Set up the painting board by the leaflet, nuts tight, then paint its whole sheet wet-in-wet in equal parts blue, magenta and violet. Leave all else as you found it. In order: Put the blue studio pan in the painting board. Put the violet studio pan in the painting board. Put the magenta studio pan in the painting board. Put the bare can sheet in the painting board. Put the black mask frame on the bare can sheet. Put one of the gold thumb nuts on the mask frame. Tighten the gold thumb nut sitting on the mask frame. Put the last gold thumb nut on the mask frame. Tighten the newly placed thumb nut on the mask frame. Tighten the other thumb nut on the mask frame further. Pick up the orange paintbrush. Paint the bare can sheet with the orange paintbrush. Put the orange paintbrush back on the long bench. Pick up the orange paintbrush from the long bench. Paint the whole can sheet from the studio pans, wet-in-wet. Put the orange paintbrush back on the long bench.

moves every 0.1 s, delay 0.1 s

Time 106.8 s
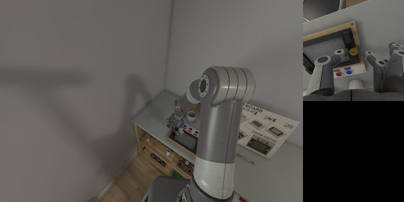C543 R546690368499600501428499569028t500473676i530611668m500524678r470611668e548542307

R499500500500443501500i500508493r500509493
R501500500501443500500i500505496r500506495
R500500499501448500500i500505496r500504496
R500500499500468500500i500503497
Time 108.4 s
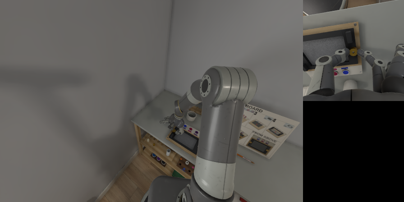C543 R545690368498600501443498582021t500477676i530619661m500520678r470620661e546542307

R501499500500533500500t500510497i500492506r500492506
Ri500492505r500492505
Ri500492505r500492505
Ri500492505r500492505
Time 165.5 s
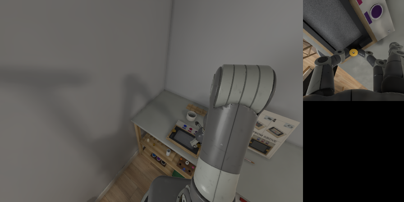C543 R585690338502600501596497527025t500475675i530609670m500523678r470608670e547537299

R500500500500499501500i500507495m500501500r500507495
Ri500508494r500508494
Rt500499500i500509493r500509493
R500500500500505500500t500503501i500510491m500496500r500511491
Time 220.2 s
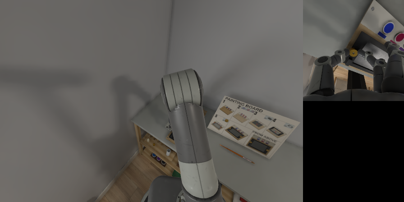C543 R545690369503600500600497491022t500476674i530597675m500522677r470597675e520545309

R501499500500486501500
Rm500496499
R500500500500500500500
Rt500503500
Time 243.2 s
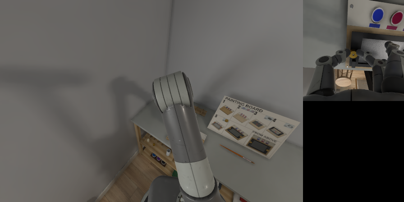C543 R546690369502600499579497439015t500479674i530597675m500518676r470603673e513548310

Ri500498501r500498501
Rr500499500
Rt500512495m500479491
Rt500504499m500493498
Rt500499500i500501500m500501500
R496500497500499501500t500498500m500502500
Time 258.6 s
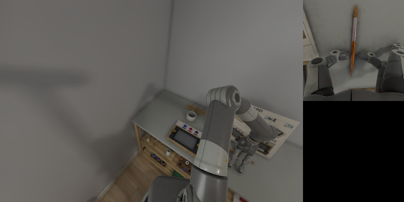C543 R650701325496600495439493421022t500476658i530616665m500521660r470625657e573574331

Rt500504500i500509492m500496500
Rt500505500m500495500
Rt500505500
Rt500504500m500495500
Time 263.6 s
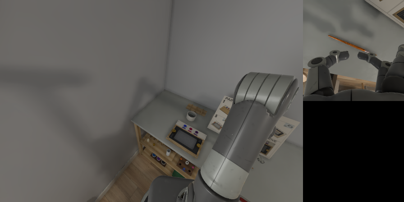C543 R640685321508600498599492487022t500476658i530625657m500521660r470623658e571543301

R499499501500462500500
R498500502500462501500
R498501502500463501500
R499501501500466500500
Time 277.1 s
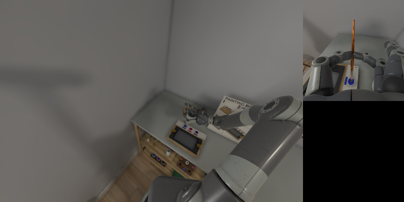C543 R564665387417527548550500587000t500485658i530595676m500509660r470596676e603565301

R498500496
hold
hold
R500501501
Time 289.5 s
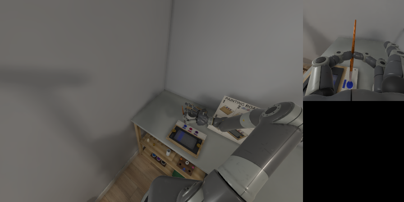C543 R564665388415518549550500587001t500485658i530595676m500509661r470596676e608571301

R500501498
R499501497
R498501496t500507495m500491495r500499500
R499501496
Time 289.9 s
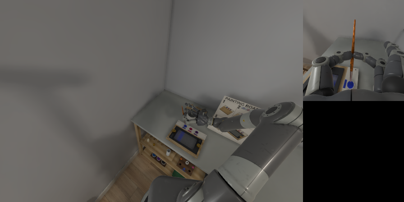C543 R564665387415518549550500587001t500485658i530595676m500509661r470596676e608571301

R499501496
hold
hold
R501501500
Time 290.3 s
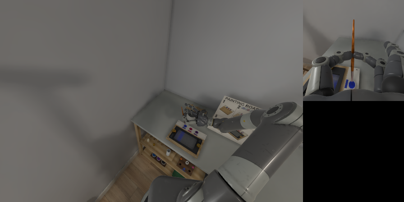C543 R563665386415518549550500587001t500485658i530595676m500509661r470594676e608571300

R502501502
R502501503
R502501503
R502501503
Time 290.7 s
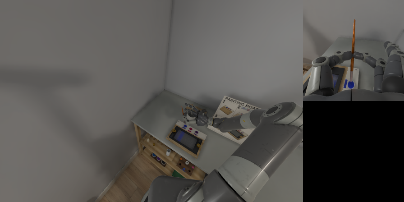C543 R564665387415518549550500587001t500485658i530595676m500509661r470594676e608571300

R502501503
R502501501
hold
R500501498
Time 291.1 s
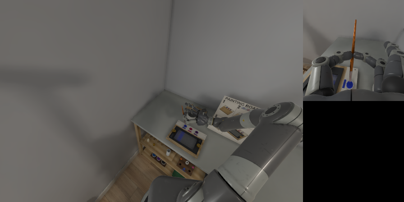C543 R564665388415518549550501587001t500485658i530595676m500509661r470594676e608571301

R499501497
R499501496
R499501496
R499501496
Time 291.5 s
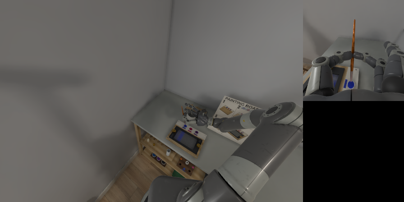C543 R564665387415518549550500587001t500485658i530595676m500509661r470594676e608571300

R499501497
R500501499
hold
R501501502
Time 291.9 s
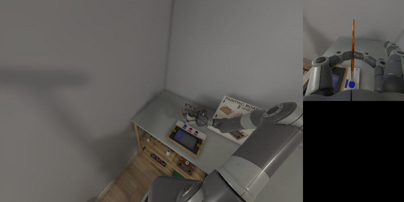C543 R563665386415518549550500587001t500485658i530595676m500509661r470594676e608571300

R502500503
R501494501
R497487497
R486488486e491483494
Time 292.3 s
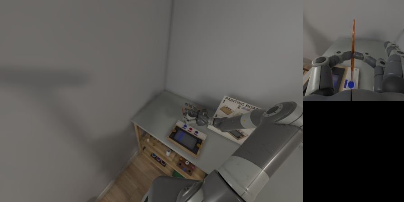C543 R563663386415518549550500587001t500485658i530595676m500509661r470594676e607569299

R475495476
R475501477
R481505482
R490508490
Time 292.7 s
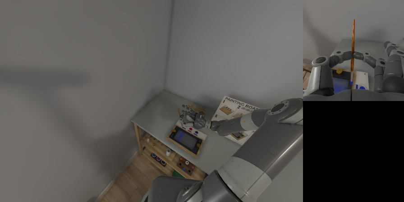C543 R554662378415518549550500587001t500485658i530595676m500509661r470595676e605564297

R497508496
R500506499
R500502500
hold
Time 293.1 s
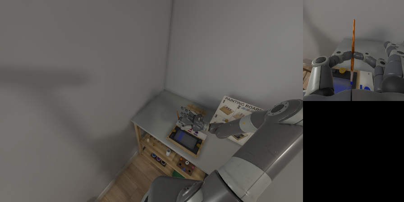C543 R552665376415518549550500587001t500485658i530595676m500509661r470595676e606565297

hold
R498504500
R497508500
R496507501t500506496
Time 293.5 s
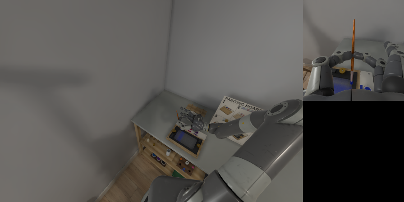C543 R552666376415518549550500587001t500485658i530595676m500509661r470595676e606566298

R494505499
R484503484
R474502467
R470500459
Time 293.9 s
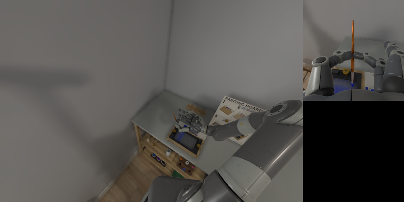C543 R546668372415518549550500587001t500485658i530595676m500509661r470595676e606567298

R471500461
R480500477
R494500497
R512500519
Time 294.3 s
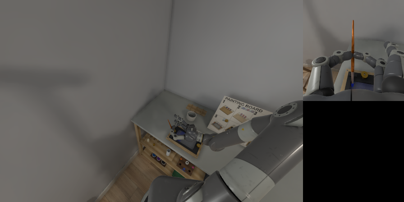C543 R536668359415518549550500586001t500485658i530595676m500509661r470595676e606563294

R525500535
R531500541
R529499539
R516499525
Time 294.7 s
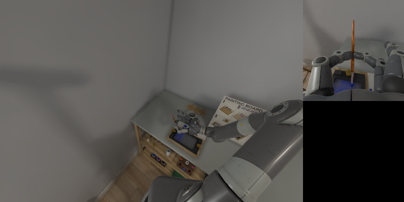C543 R547668374414518548549501587001t500485658i530595676m500509661r470595676e606566297

R501500507
R485500484
R474500467
R468500459
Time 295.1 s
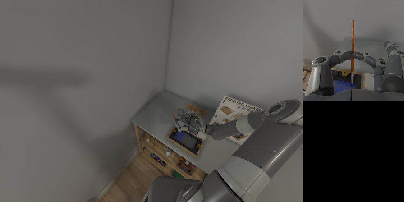C543 R545668373414518549549500587001t500485658i530595676m500509661r470595676e606567299

R469500461
R481500477
R495500497
R512501519
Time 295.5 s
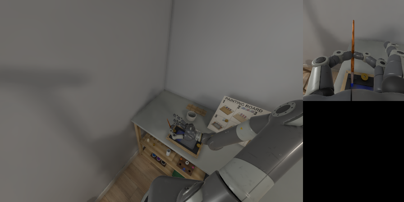C543 R535668361415518549550500586001t500485658i530595676m500509661r470595676e606563295

R525500534
R531500541
R530499539
R519494522
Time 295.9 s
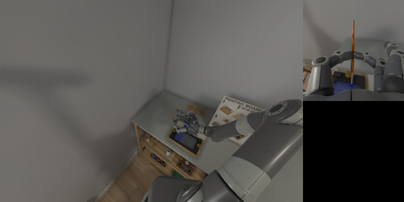C543 R546668375414518548549500587001t500485658i530595676m500509661r470595676e606566298

R508490502t500506497m500490494
R498488481
R491489468
R492492472
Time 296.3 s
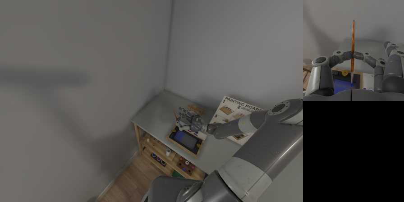C543 R548664373415518549550500587001t500485658i530595676m500509661r470595676e605564297

R495496482
R497499492
hold
hold
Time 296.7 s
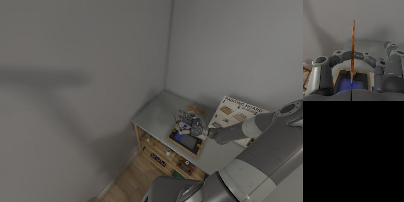C543 R546663366415518549550500587001t500485658i530595676m500509661r470595676e604560292

hold
R504502506501499501500
R508504513502499503500
R511506519503500505500
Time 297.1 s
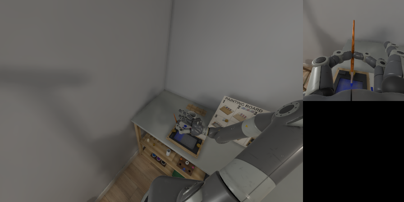C543 R547663368414516548549500587001t500485658i530595676m500509661r470595676e605561293

R512506520503501505500
R509504516502500503500
R506502510501500502500
hold
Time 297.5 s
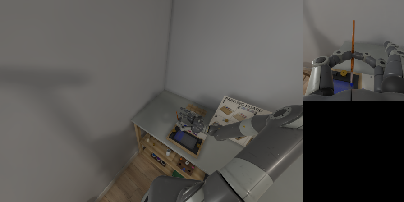C543 R551665375413509548549500587001t500485658i530595676m500509661r470595676e610570296

hold
R500500500
hold
R500501500
R501503499
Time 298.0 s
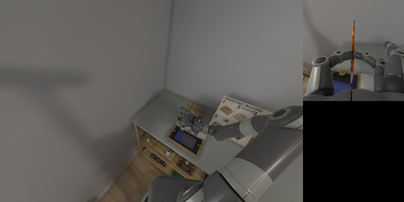C543 R552665376413509549549500587001t500485658i530595676m500509661r470595676e611571297

R501505499
R500505500
R497504499
R491502491
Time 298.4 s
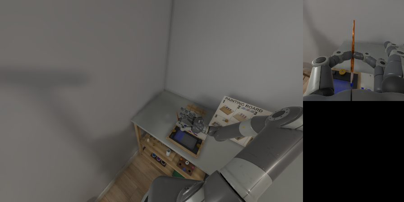C543 R552667376413509549549500587001t500485658i530595676m500509661r470595676e612573297

R487502484
R490500488
R496500498
R506500511e498502506
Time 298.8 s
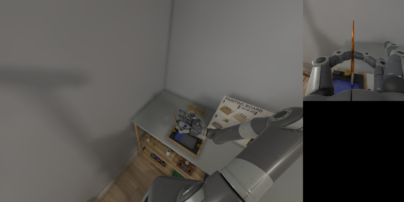C543 R548668371413509549549500587001t500485658i530595676m500509661r470595676e612572296

R513500518e498505509
R509500513
R500500503
R491500491
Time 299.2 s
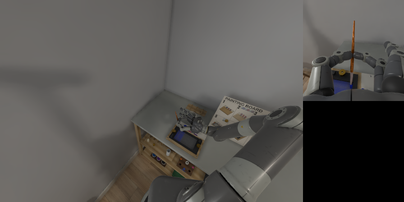C543 R551668376413509549549500587001t500485659i530595676m500509661r470595676e611573298

R486500484
R490500488
R497500498
R506500510
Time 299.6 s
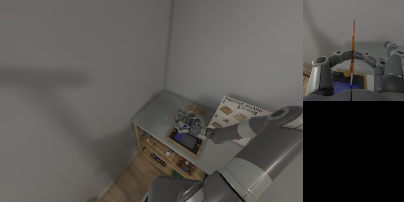C543 R547668372413509549549500587001t500485659i530595676m500509661r470595676e611572297

R512500518
R509500514
R501500504
R491500491
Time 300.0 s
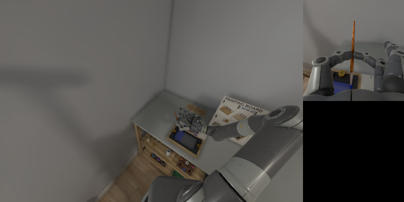C543 R550668377413509549549500587001t500485659i530595676m500509661r470595676e611574299

R486500483
R490500488
R497500498
R506500510
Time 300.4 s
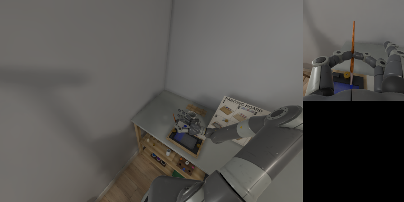C543 R546668373413509549549500587001t500485659i530595676m500509661r470595676e611572298

R512499517
R511495511
R505490499
R497488481
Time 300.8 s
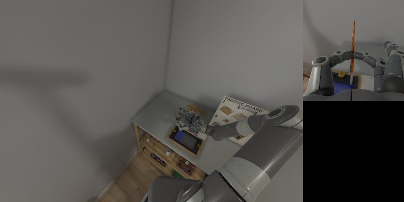C543 R550667377413509549549500587001t500485659i530595676m500509661r470595676e610573299

R492489469
R493493472
R495496482
R497499492
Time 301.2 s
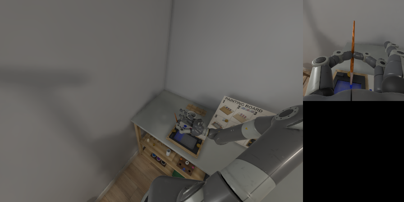C543 R547663367414509550550500587001t500485659i530595676m500509661r470595676e610566292

hold
hold
hold
R500493500
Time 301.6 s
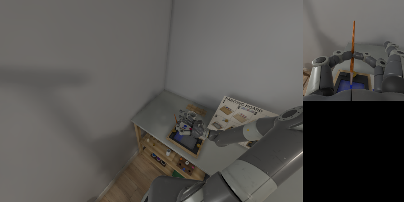C543 R547663365413509549549500587001t500485659i530595676m500509661r470595676e610566292

R502485503
R509480514500501499500
R518479527500502499500
R525483536499503499500
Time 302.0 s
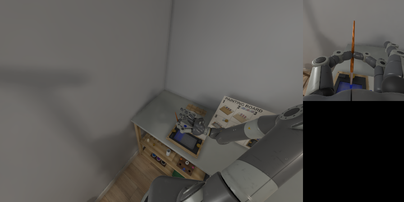C543 R549657368414510550550500587001t500485659i530595676m500509661r470595676e607562291

R529490541499504499500
R531495545499504498500
R532498546499504498500
R532499546499505498500
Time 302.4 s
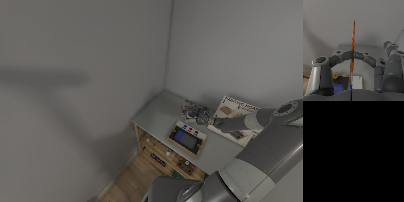C543 R561652386416512553553500585001t500485659i530595676m500509661r470595676e605562295

R531500545499505498500
R528501541499505498500
R525502535499505498500
R520503528
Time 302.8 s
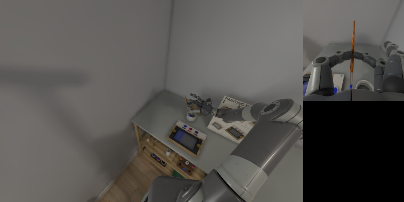C543 R575652405419516557558500582001t500485659i530595676m500509661r470595676e605569302

R515504521500503499500
R509506513
R504506505
R501505501
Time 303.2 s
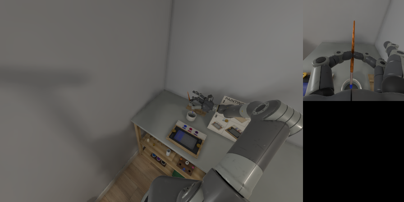C543 R582653414421517559560500580001t500485659i530595676m500509661r470595676e606575307

hold
R500500500500501500500
hold
hold
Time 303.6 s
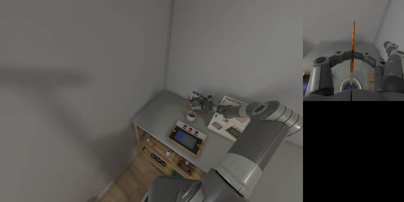C543 R582655415422517560561500579001t500485659i530595676m500509661r470595676e606576307

R500508500499500499500
R500518500
R500529500
R500535500500501500500
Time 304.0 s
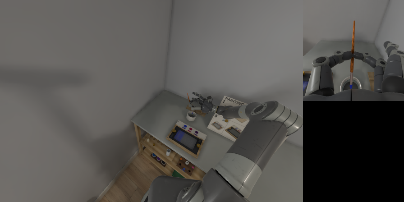C543 R582658415422518560561500579001t500485659i530595676m500509661r470595676e607577308

R500530500
R500519501
R500508502
R499502503
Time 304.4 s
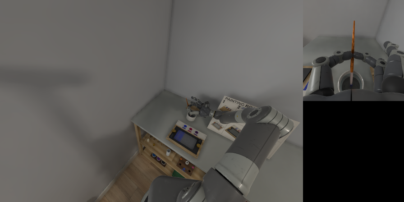C543 R582671415423518561562500579001t500485659i530595676m500509661r470595676e610587311

R497500503
R494500501
R495499497
R498499494
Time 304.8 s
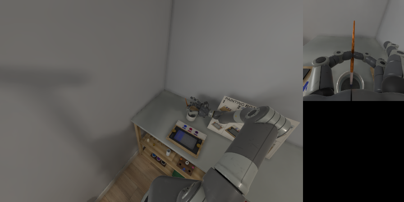C543 R581671416423518561562500579001t500485659i530595676m500509661r470595676e609586311

R502500493
R504500494
R506500496
R507500499
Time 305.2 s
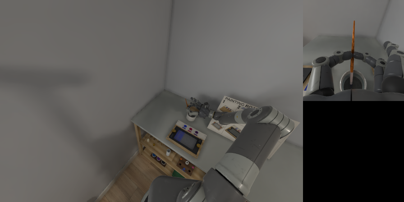C543 R582671413423518561562500578001t500485659i530595676m500509661r470595676e610585310

R506500502
R505500505
R502500507
R499500508
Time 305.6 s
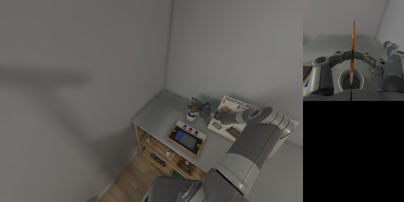C543 R584671414423518561562500579001t500485659i530595676m500509661r470595676e611587310

R496500506
R493500503
R492500500
R493499498e495495502
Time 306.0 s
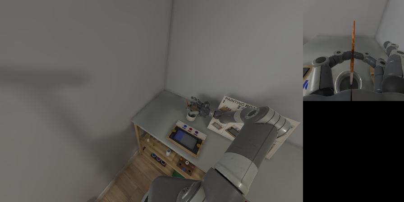C543 R582671417423518561562500579001t500485659i530595676m500509661r470595676e610587312

R496500495e496494500
R498500493e500495497
R502500492
R504500494
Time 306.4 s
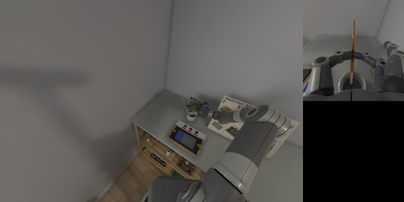C543 R580671415423518561562500579001t500485659i530595676m500509661r470595676e609585311

R506500497
R507500499
R505500503
R501500506
